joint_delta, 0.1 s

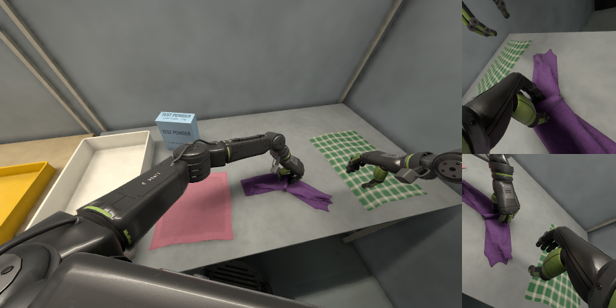R joints 35 79 -35 110 80 -56 1, 455 -359 972, 0 0 -100, 90 44 0, 46, tips 15 16 124, 21 78 126, 4 77 125, -13 78 122, -28 80 109. L joints 68 -7 -86 47 98 -52 -51, 491 -170 837, 0 0 -100, 6 100 0, 26, tips 15 -15 124, 21 -56 126, 4 -56 125, -13 -47 122, -28 -51 109. Torso joints 449. Base. Head 10 49. Camera 99 11 1415, 65 12 -75, 18 -98 0

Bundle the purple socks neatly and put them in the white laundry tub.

R501499500499500499500501t500500500i500500500l500500500 L497499498495499500496495t500499500i500506500m500504501r500500500l500502500 B500500500 E499500
